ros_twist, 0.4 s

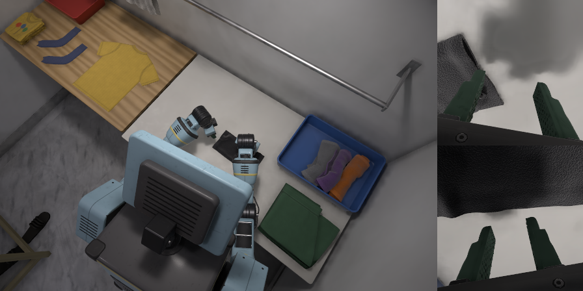R 617 -31 59, 33 2 -94, -3 100 1, 37. L 594 174 57, 13 -11 -99, 69 72 0, 56. Base. Camera 169 -156 1267, 29 20 -94, 47 -88 -5

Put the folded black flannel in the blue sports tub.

right_twist: {linear: {x: -0.057, y: 0.041, z: -0.020}, angular: {x: 0.00, y: 0.10, z: -0.23}}
right_gripper: {position: 0.047}
left_twist: {linear: {x: -0.050, y: 0.087, z: 0.059}, angular: {x: -0.21, y: -0.25, z: 0.22}}
left_gripper: {position: 0.056}
cmd_vel: {linear: {x: 0.000, y: 0.000}, angular: {z: 0.000}}
